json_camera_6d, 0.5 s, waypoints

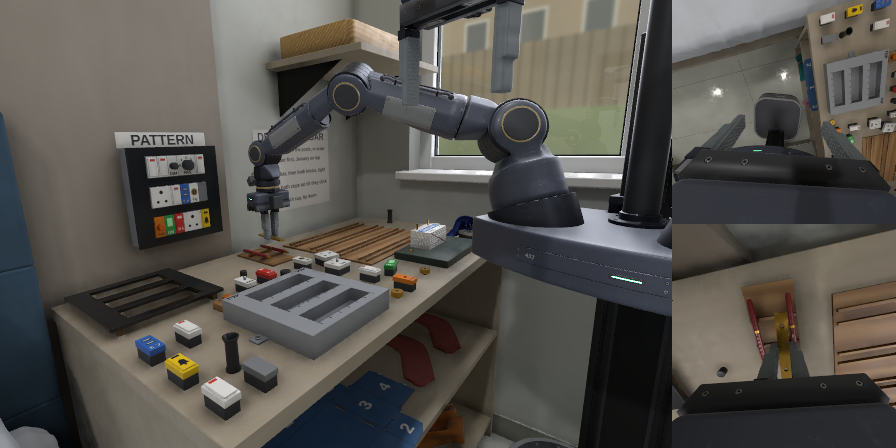R -182 29 1039, 3 97 22, 70 -18 69, 15. L 123 -145 397, 3 98 21, -54 -16 82, 110. Base. Camera 1093, -3 -98 -21
{"right": {"position": [-0.182, 0.029, 1.039], "rotation": [-0.712, -0.135, 0.689, 0.702, -0.177, 0.690], "gripper": 0.015}, "left": {"position": [0.123, -0.145, 0.397], "rotation": [-0.838, 0.142, -0.526, -0.544, -0.161, 0.823], "gripper": 0.110}, "base": [0.000, 0.000, 0.000]}

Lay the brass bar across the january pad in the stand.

{"right": {"position": [-0.036, -0.013, 1.040], "rotation": [-0.274, -0.202, 0.940, 0.961, -0.087, 0.261], "gripper": 0.010}, "left": {"position": [0.123, -0.146, 0.397], "rotation": [-0.838, 0.140, -0.527, -0.544, -0.163, 0.823], "gripper": 0.110}, "base": [0.000, 0.000, 0.000]}
